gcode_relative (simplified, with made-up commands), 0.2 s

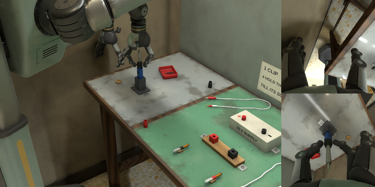R 467 -153 912, 0 1 -100, -49 87 0, 26, tips 0 -23 145, 23 88 140, 0 21 146, -23 88 140. L 567 108 823, 0 0 -100, 0 -100 0, 126, tips 0 76 145, 23 -74 147, 0 -74 147, -23 -74 147. Camera -519 -926 1571, 66 52 -54, 60 -80 -3

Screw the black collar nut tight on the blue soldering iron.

T1 G91 G1 X0.0 Y0.0 Z0.0 A-0.1 B0.0 C23.9 S26.1
T1 M100 (index) 0.0 4.0 -3.3
T1 M100 (ring) 0.0 5.8 -4.4
